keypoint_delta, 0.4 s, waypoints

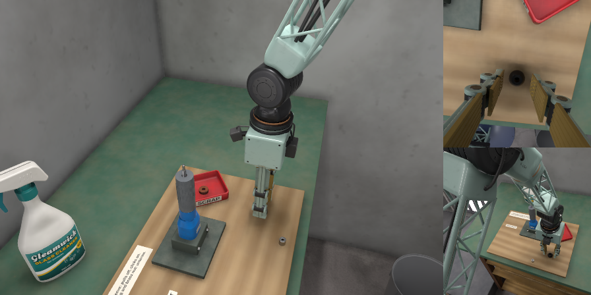R 101 666 624, 0 100 0, 32 0 95, 47. Camera 727, 0 62 78, 100 0 0

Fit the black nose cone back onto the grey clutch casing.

R500512500
